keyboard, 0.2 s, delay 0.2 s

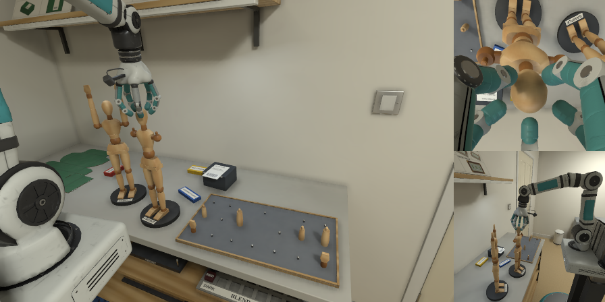R -282 183 755, -5 99 13, -26 -14 95, 47, tips 0 -31 146, 31 -10 147, 19 26 146, -18 26 146, -30 -10 146. Camera 600, -2 41 91, 100 4 0

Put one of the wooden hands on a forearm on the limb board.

> r2
